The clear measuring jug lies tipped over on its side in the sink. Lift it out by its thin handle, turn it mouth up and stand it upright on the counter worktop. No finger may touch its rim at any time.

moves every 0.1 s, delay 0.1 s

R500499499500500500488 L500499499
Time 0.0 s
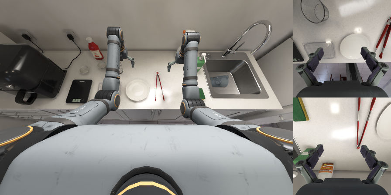C567 R551634361500600500400500500106e551605284 L460634371500600500600500500106e455599292

R506501499501499500500 L500498499
R515503499503496499475 L500497500501500500500
R528507497504493498500 L501494500
R541510495505489496474 L502492501502500499500
R553512492505486495500 L503490502502500499500
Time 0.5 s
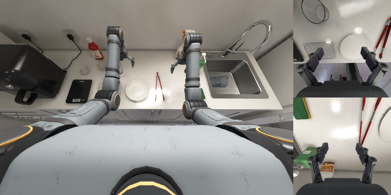C567 R558636361501600503400502494073e556606282 L460633371500600501600500500106e456598292

R562512490506483494483 L504489503503500499500
R568511488506482493500 L504488503
R571509488506480492480 L504488503503500500500
R572507489506479491500 L503487503503501499500
R572504491506478491500 L502487503503501499500
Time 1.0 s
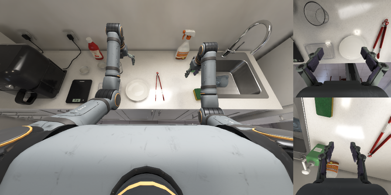C567 R580641358508599511404510474046e572608275 L461630372501600504600499500106e456598292

R569501495507477490500 L502487503503501499500
R566498499508477490500 L502487503503500499500
R563495504508477490500 L502488504503500499500
R561492507509477491500 L502488504503500499500
R558490509509477491500 L502488504503500499500
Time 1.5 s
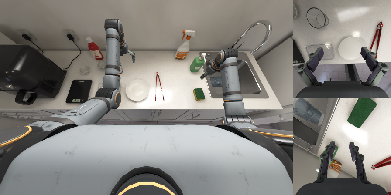C567 R608641358515596525420526446044e596600264 L462625375502600508600498499106e456597294

R556488511510477491500 L502488503503500499500
R554487511510478491500 L502487503503500499500
R552485512511478491500 L502487502503500499500
R550483511511478491500 L502487503504500499500
R549482511512478490500 L502487503
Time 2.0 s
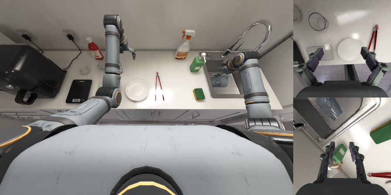C567 R627637363515591540440540431044e607592259 L463621376503599511600497499106e457596294

R547480510512479489500 L502487503504500499500
R546479509513480489500 L502487503
R544478508513480489500 L502488502503500499500
R542477506513481488500 L502488502503501499500
R540476505514481487500 L502488502503501499500
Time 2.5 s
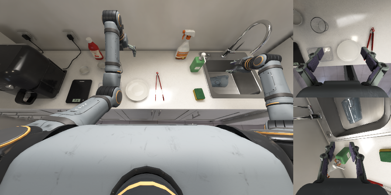C567 R647630367512580559470560425044e616581255 L465616378504599516600496499106e458595295

R538475504514482486500 L502487503503501499500
R537474503514483485500 L501487503503500499500
R535473501514485484500 L501487503503500499500
R531473501514486484500 L501488502503500499500
R527474500513488485500 L502488502503500499500
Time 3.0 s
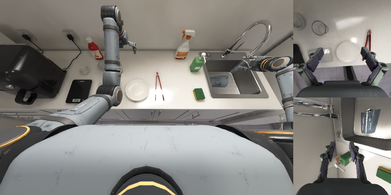C567 R661620369511565575499575434044e620574253 L466611379506598520600495498106e458594296

R521478500511490486500 L501490501503500500500
R516481499509493488500 L501492501
R510486499507495492500 L500494500502500500500
hold
R502495498502499498500
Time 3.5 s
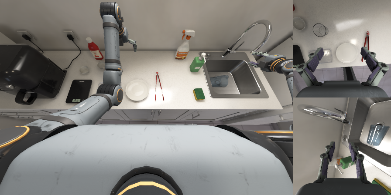C567 R668614370512555583516581444044e621571252 L466609380506597522600495498106e459593296

hold
hold
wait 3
R497497497 L498499498
R496497496
R496496496 L497499497
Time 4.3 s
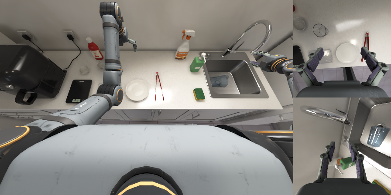C567 R668614370512554583517582445044e621571252 L466609380506597523600494498106e459593296

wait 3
L499499499
hold
hold
R498500497 L499501499
R498504497e499509502 L499505499e500504502
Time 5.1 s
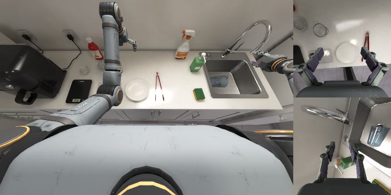C567 R668613369512554583517582445044e622570251 L466609380506597523600494498106e459593296

R498510497e499515502 L499511498e500510502
R499517498e499523502 L499518498e500518502
R499523498e498529503 L499523499e500523502
R499529498e497534503 L499529499e500527501
R498533498e497536503 L499533499e500529500
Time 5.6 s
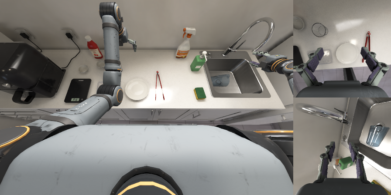C567 R668614369512554583517582445044e622570251 L466609380506597523600494498106e459594296

R498533498e497537503 L499534499e500530500
R498530498e498535503 L498532498e500530501
R499530498e498535503 L498531498e500530501
R499529498e498534503 L498530498e500529501
R499528498e498533503 L499529499e500528501
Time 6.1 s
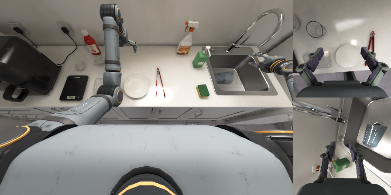C567 R668615369512554583517582445044e621573251 L466610380506597523600494498106e459595295

R498526498e499531502 L499528499e500527502
R498527498e499531502 L499528499e500527502
R498526498e499531502 L499527499e500527502
R499526498e499531502 L499527498e500527502
R499527498e499532502 L499528499e500527502
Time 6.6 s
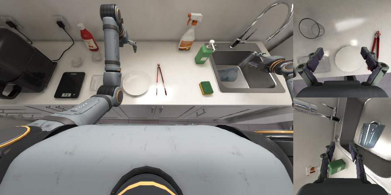C567 R667615369512554583517582445044e621573251 L466610380506597523600494498106e459595296

R499526498e499531502 L499527499e500528502
R499527498e499532502 L499528499e500528502
R498528498e499532502 L499528499e500528502
R498528498e499533502 L499529498e500528501
R498528498e499532502 L499529498e500528501
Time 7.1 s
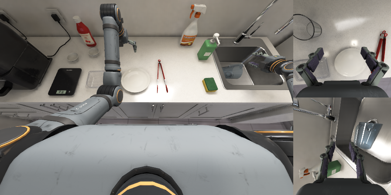C567 R668615369512554583517582445044e621572251 L466610380506597523600494498106e459595296

R499528498e498532502 L499529498e500528501
R499526498e499531502 L499528499e500527502
R499527498e499532502 L499528499e500527502
R499526498e499531502 L499528499e500528502
R499527498e499532502 L499528499e500528502
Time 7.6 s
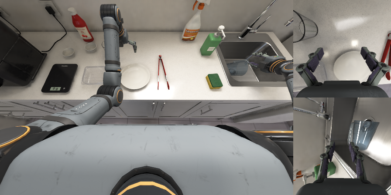C567 R668615369512554583517582445044e621572251 L466610380506597523600494498106e459595296

R499525498e500531501 L499526499e500528502
R498522498e501528501 L499522499e500526504
R498516498e501522501 L499517499e500520503
R498510498 L499510499e500512503
hold
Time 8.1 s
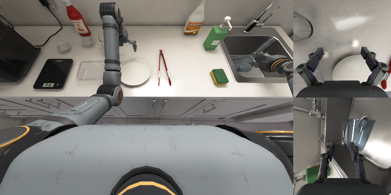C567 R668614369512554583517582445044e622570251 L466609380506597523600494498106e459593296

hold
R499499498
hold
hold
hold
R500499500
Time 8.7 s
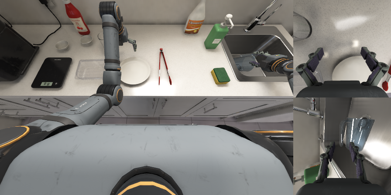C567 R668613369512554583517582445044e622570251 L466608380506597523600494498106e459593296

R504501507499502498500
R508504517498505497500
R512508525497507496500
R513510530497508496500
R511513531497506496500
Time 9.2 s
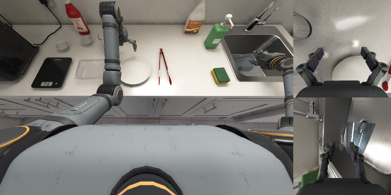C567 R671616376518556581516580442044e616577261 L466608380506597523600494498106e459593296

R508514529
R505514524
R502511519
R500507511
R498503505
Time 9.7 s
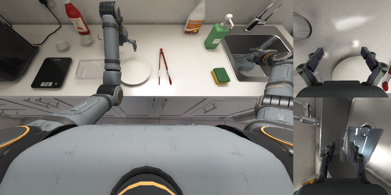C567 R674621385521557580516578440044e609577278 L466608380506597523600494498106e459593296

hold
R498499499500500500460
R498498498500500500460
R498498498500500500460
R498498498500500500460
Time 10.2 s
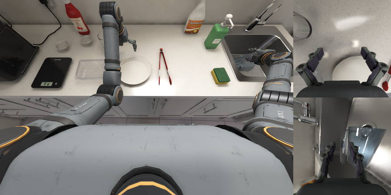C567 R674621386521557580516578440033e608577280 L466608380506597523600494498106e459593296

R499498498500500500467
hold
hold
hold
R498495497
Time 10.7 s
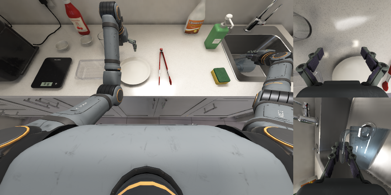C567 R674622386521557579516578440013e608576280 L466608380506597523600494498106e459593296

R499488493501501500500
R499479488
R492471484
R484466483
R481473487500499500500
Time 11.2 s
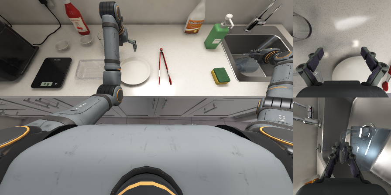C567 R674616383522556580515579440013e610578274 L466608380506597523600494498106e459593296

hold
hold
hold
hold
hold
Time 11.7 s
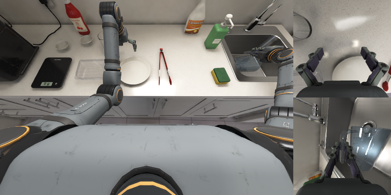C567 R670611381521557580516578440013e614578266 L466609380506597523600494498106e459593296

R498497498
hold
R498496498 L499498499
R499492499e498495503 L499493499e500492501
R499484498e498487503 L499485499e500485501
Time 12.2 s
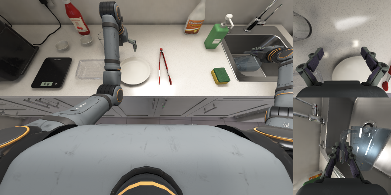C567 R670611381521557580516578440013e614578266 L466608380506597523600494498106e459593296

R499475498e498478503 L499476498e500476502
R498467498e499472502 L499468498e500470502
R498462498e500469502 L499463498e500467503
R498463498e499469503 L499464499e500467503
R499465498e499470503 L499467499e499468503
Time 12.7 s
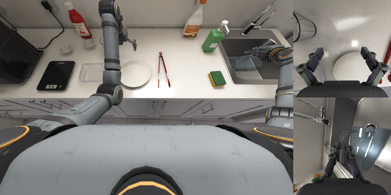C567 R670610381521557580516578440013e615577265 L466607380506597523600494498106e459593297

R499468498e499471503 L499470499e499469502
R499469498e498472503 L498471499e499470501
R498469498e498472503 L498471498e499470501
R498470498e498472503 L498471498e500470501
R498469498e498472504 L499471498e500470501
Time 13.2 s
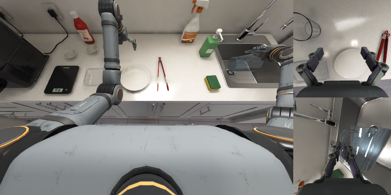C567 R670609381521557580516578440013e615578265 L466607380506597523600494498106e459594297

R499469498e498472504 L499470499e500469501
R499469498e498472504 L499470499e500469501
R499471498e498472504 L499472499e500470501
R498476498e496474504 L499477498e500472499
R498483498 L499485498
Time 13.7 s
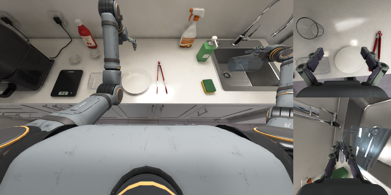C567 R670610381521557580516578440013e615578265 L466607380506597523600494498106e459593296

hold
hold
hold
R493495500499499497500
R486493500497497493500
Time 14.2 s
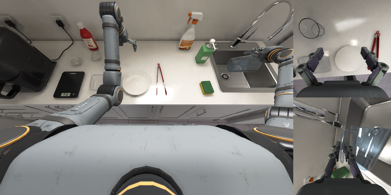C567 R670611381521557580516578440013e614578265 L466609380506597523600494498106e459593296

R476491501495495489500
R468489501493494485500
R459487500492493482500
R453486498492492479500
R447486495492492478500
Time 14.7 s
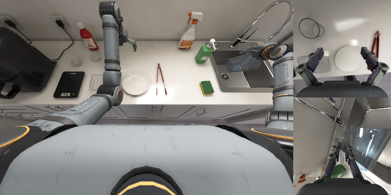C567 R660609382526559577532570436013e615579262 L466608380506597523600494498106e459593296

R443487492493492477500
R438488488493492476500
R435489484495492476500
R431491479496492476500
R430493475498492477500
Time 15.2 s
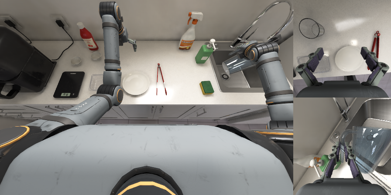C567 R638605378537556575558549435012e615581255 L466608380506597523600494498106e459593296

R429494471499491478500
R429495468501490479500
R430495466502489481500
R430496464503488482500
R431496463505487483500
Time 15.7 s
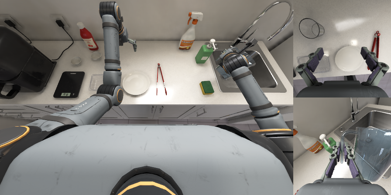C567 R609603367541542581578529445009e612589244 L466608380506597523600494498106e459593296

R432496462506485484500
R434495464508483485500
R436495468508481486500
R440497476509480488500
R444500483510478489500
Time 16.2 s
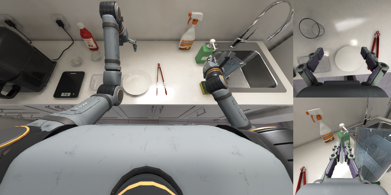C567 R587602355531528591591517463009e603598231 L466608380506597523600494498106e459593296

R448505490511477490500
R451509494511477491500
R453513496512477492500
R455517497512478493500
R457522498513478493500
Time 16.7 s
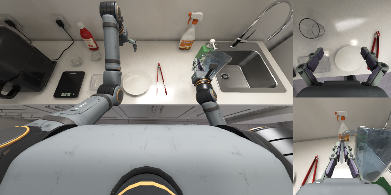C567 R568604352507512599599509492009e587605218 L466608380506597523600494498106e459593296

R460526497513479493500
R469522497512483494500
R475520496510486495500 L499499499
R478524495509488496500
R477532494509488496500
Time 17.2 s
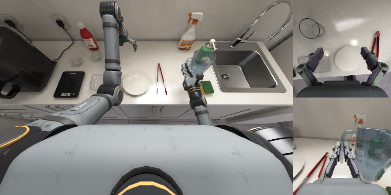C567 R555612351484496599599501516009e574609214 L466608380506597523600494498106e460593296

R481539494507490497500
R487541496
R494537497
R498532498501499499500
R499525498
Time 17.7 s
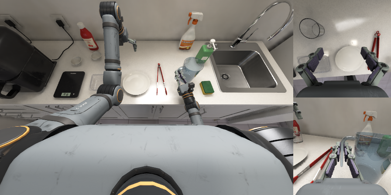C567 R549627350474489596597496526009e567612217 L466608380506597523600494498106e460593296

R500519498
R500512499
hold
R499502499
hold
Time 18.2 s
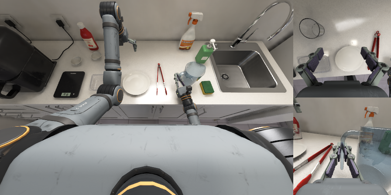C567 R549632350474489596597496526006e565613218 L466608380506597523600494498106e460593296

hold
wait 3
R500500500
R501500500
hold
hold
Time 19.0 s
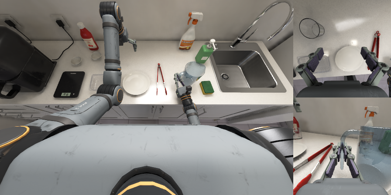C567 R549633351474489596597496526006e565613219 L466608380506597523600494498106e460593297

hold
R500502500
R500503500500500500521
hold
hold
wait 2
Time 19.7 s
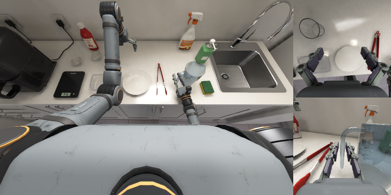C567 R549634351474489596597496526029e565613219 L466608380506597523600494498106e459593296

R500498498
R500498496
R503497488
R505496478
R507493464
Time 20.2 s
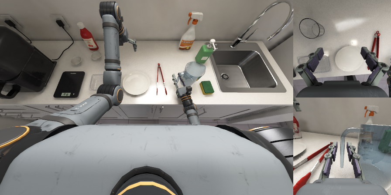C567 R550633349474489596597496526029e566613218 L466608380506597523600494498106e460593296

R507490454
R502486449
R497483450501500500540
R491481456501500500540
R489481465501500500540
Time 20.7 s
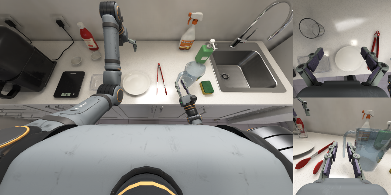C567 R551629331474490596596496526029e572603202 L466608380506597523600494498106e459593297

R491486477500500500540
R494491487500500500540
R497496495501500500540
R499498498501500500540
R500499499501500500531
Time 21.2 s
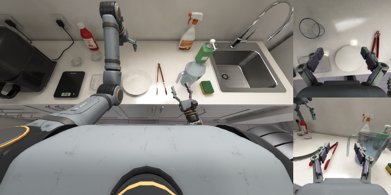C567 R548625325474490596597496526082e571599196 L466608380506597523600494498106e460593297

hold
hold
hold
hold
hold
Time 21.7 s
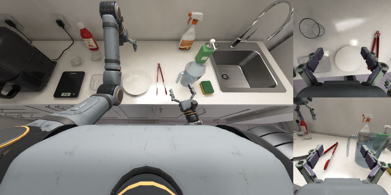C567 R548625325474489596597495526106e571599196 L466608380506597523600494498106e460593297

hold
hold
hold
hold
hold
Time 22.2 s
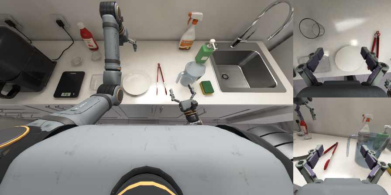C567 R548625325474489596597495526106e571599196 L466608380506597523600494498106e460593297

done
